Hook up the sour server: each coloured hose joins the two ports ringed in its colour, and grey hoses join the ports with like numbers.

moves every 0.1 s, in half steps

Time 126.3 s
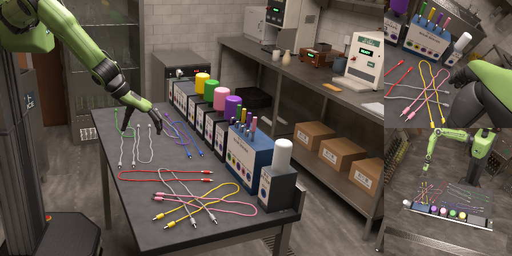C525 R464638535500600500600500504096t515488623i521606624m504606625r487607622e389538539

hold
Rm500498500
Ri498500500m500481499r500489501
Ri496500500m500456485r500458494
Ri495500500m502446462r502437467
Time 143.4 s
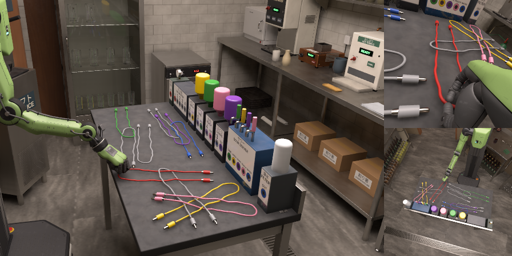C525 R435711582507598519593500464000t518537606i519553608m506545566r490542558e339643571

R500464500m500499502
R499478502m500499502r500500502
R499492502
hold
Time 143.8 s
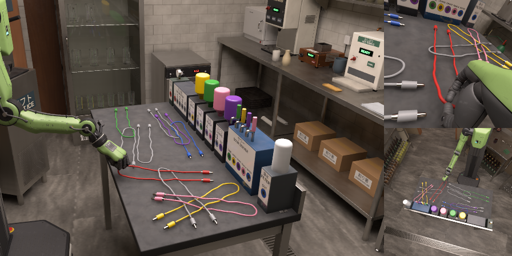C525 R435707583507598518593500464000t518537606i519553608m506544568r490542560e337643570

hold
R503478499499500497500
R505452496499500494500
R503434495499500494500
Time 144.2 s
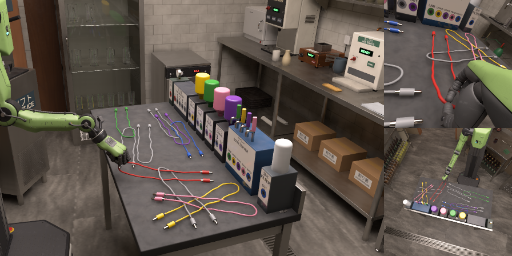C525 R436700582510598517593497464000t518537606i519553608m506544568r490542560e336643568

R503424495497502493500
R505418496
R507414497498504496500
R507412497498504496500
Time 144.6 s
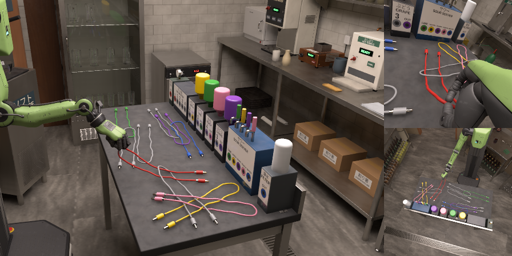C525 R437682581514598515592493462000t518537606i519553608m506544568r490542560e335642564

R505412496498506496500
R505414496499506497500
R505416496498508499500
R507414497498508499500
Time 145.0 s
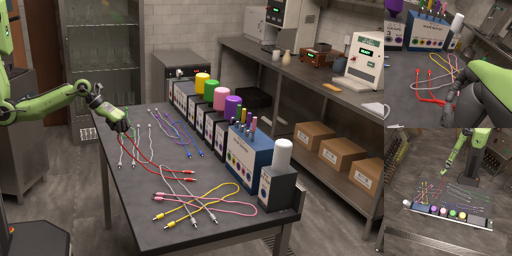C525 R438662580517598513590490457000t518537607i519553608m506544568r490542560e339640561

R507414497498508499500i500496498
R505414496498508499500m500500499r500500499
R506412494498508499500i500497498
R506414494498510499500m500501500
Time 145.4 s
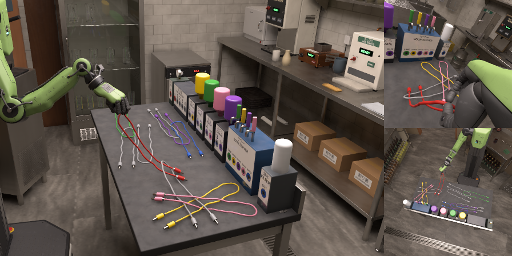C525 R440643578519598511587489451000t518536607i519553609m507544567r490542560e348636560

R506414494500510500500m500500501r500500501
R505414496499508497500
R505412496499506497500i501496498
R505414496499504494500t500504498
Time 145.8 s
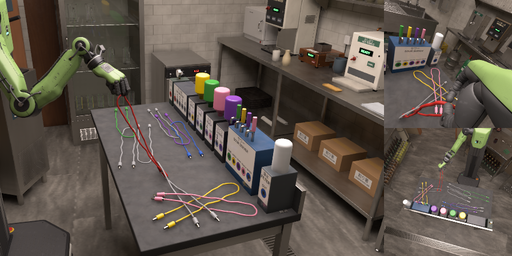C525 R441624578521597509583487446000t518536607i519553609m507543568r490542561e359631561

R504414493497502491500m500501499r500500499
R503414495496498485500i501495497m500501498r500500498
R502414497495496482500t500505498
R501422496495496482500m500500498r500501498
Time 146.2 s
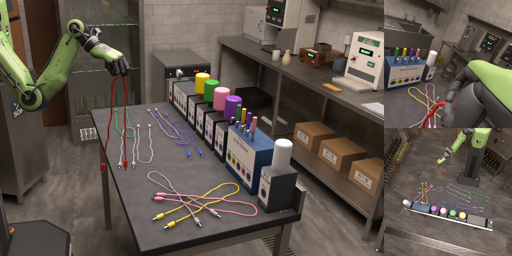C525 R442606576532594507582476448000t518537607i519553609m507545566r490542559e367625560

R501432496497498483500
R502444497497498486500
R501458498497498491500
R501478498499498494500
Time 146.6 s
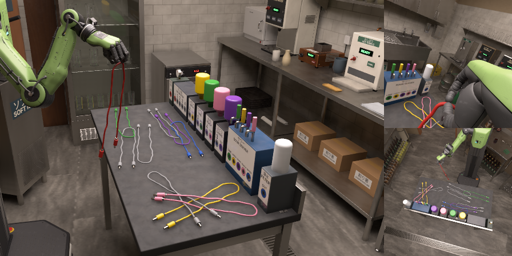C525 R442595576541591505580467450000t518537607i519553609m507544565r490543558e371620559

R500492500499500497500
hold
Rm500500499
hold
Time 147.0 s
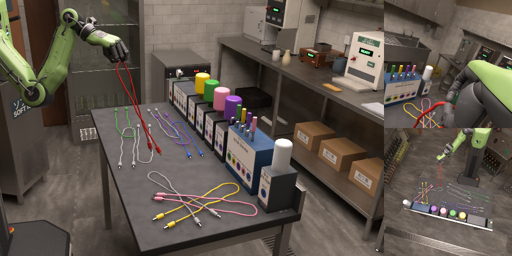C525 R442594575541591505580467450000t518537607i519553609m507544564r490543558e371620559

hold
hold
hold
hold
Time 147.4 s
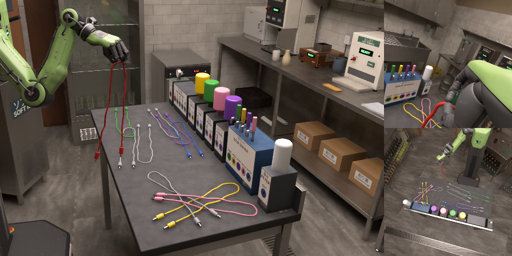C525 R442594575541591505580467450000t518537607i519553609m507544564r490543558e371620559

hold
B500500505
B500500513
B500500523
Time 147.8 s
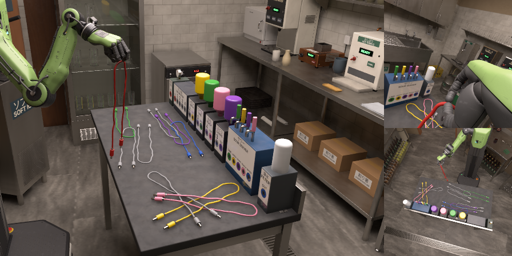C525 R444594579541591506581467452000t518537607i519553609m507544564r490543558e372620560

B500500532
R502500504 B500500540
B500500548
B500500555
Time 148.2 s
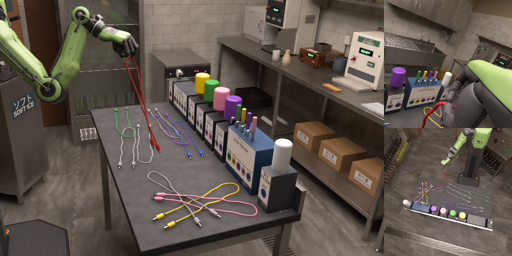C525 R448594600540591511587467463000t518537607i519553609m507544564r490543558e379620571

R499498502 B500500562
R498498503500500500500 B500500567
B500500572
B500500576
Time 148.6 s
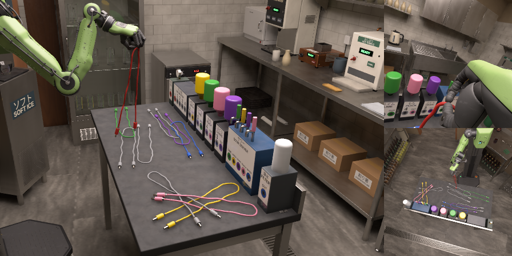C525 R449594634536591520593467482000t518537607i519553609m507544564r490543558e388620590

B500500579
B500500581
R499500502 B500500581
B500500580
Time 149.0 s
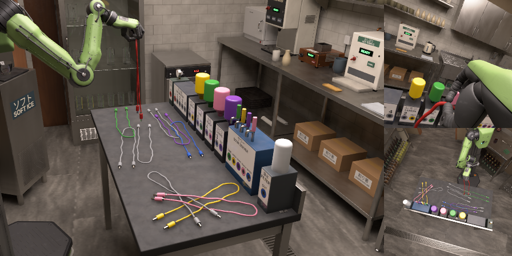C525 R442594673531591528594467505000t518537607i519553609m507544564r490543558e393620615

B500500579
B500500577
B500500573
B500500568
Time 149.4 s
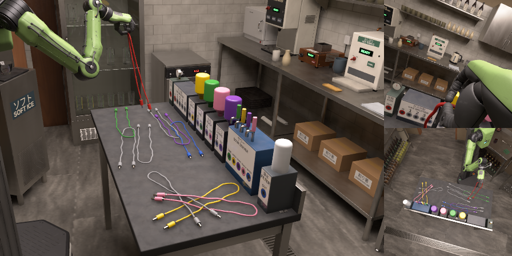C525 R426594707523591534591467527000t518537607i519553609m507544564r490543558e392620640

B500500562
B500500556
R499498497 B500500549
B500500541
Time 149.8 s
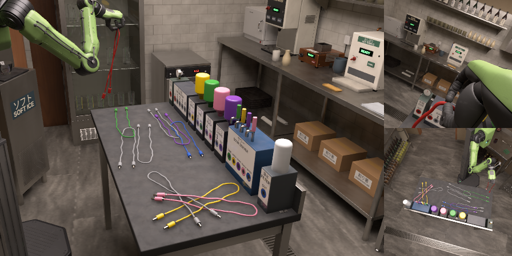C525 R410594729518591537585467541000t518537607i519553609m507544564r490543558e387620658

B500500532
B500500524
R501500498 B500500515
hold
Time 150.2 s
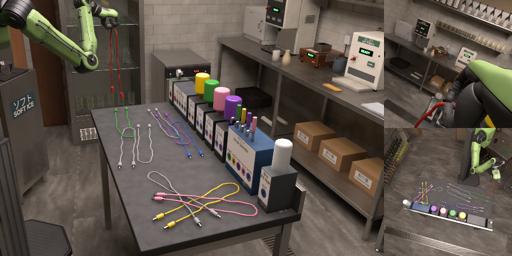C525 R403594736515591538582467546000t518537607i519553609m507544564r490543558e384620665

hold
hold
B500500500
hold
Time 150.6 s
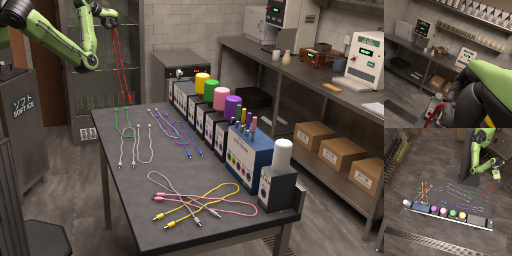C525 R404594736515591538582467546000t518537607i519553609m507544564r490543558e384620665

hold
hold
hold
hold
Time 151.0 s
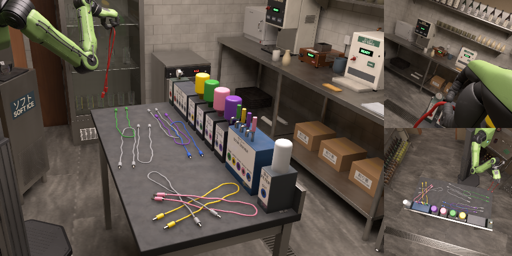C525 R404594736515591538582467546000t518537607i519553609m507544564r490543558e384620666

hold
hold
hold
hold
